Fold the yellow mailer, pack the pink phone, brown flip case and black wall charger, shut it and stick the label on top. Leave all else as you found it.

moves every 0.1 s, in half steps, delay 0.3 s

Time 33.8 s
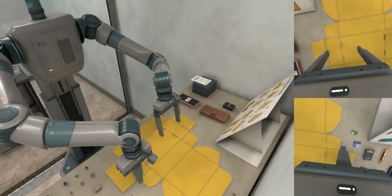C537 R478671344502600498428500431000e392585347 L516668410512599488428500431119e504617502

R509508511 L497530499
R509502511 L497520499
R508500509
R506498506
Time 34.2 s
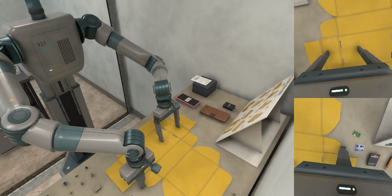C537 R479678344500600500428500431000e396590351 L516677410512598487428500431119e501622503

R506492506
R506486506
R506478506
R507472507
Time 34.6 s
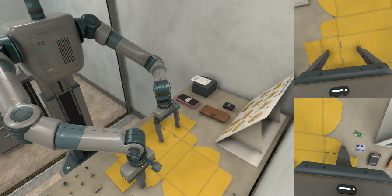C537 R480678345500600500428500431000e398590353 L516677410512598487428500431119e501622502

R508466509
R512462511
R518456517506500494500
R524452522510500489500
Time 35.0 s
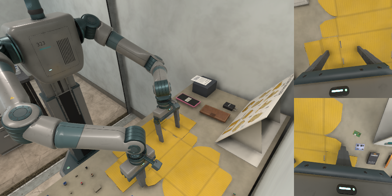C537 R480675345500600499428499431000e397589352 L516677410512598488428500431119e501622502

R532452531515500483500
R540456539520500480500
R548468548522500476500
R555484552526500474500
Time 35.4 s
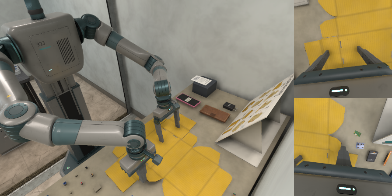C537 R482669347502600502428503431000e397586351 L516677410512598488428500431119e501622502

R557502554527500473500
R557516554526500471500
R554532553522500476500
R552544550515500483500
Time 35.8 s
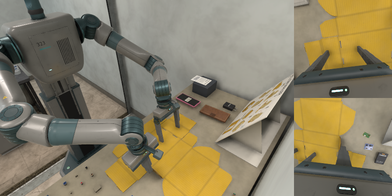C537 R489664354514598513429520432000e395586350 L516677410512598488428500431119e501622502

R544552543
R534556533504500495500
R520542520
R504522514
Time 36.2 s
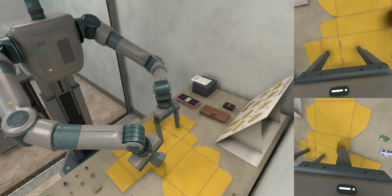C537 R497668361525594524433535435000e396593352 L516677410512598488428500431119e501622502

R473490520495500503500
R436470530491500508500
R400464529487500513500
R374470520487500516500
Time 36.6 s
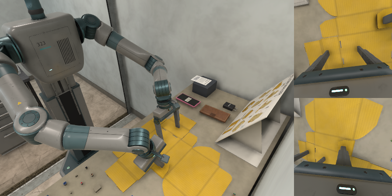C537 R501675365527593526433537436000e399597357 L516677410512599488428500431119e501622502

R358484509485500517500
R352494503486500519500
R354506514486500519500
R360516527486500519500
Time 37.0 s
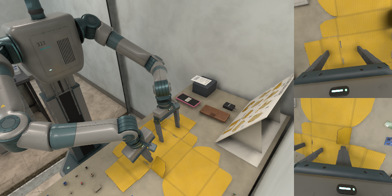C537 R486670369522596519431529433000e390594348 L516677410512598488428500431119e501622502

R369522537486500519500
R377524542486500519500
R390522540486500519500
R407524537486500519500
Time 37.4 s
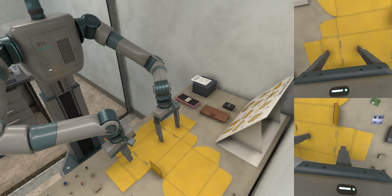C537 R464671372513599510429517432000e377591339 L516677410512598488428500431119e501622502

R433528529488500515500
R459532522492500510500
R484526515
R499516513498500504500
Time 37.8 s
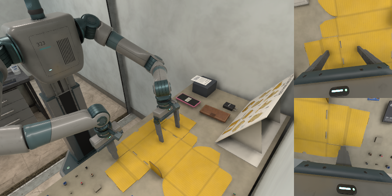C537 R449674377505600503428506431000e371591337 L516677410512598488428500431119e501622502

R509506511
R510504512
R510502512
R509500511
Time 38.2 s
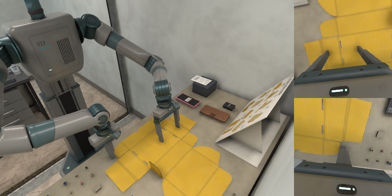C537 R444678380501600499428500431000e372593338 L516677410512598488428500431119e501622502

R507494507
R506488506
R506480506
R507474507
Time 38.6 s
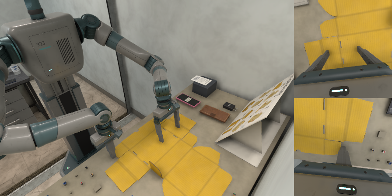C537 R445678381500600499428499431000e374593339 L516677410512598488428500431119e501622502

R509468511
R513462513503500498500
R519456519506500494500
R525452524510500489500
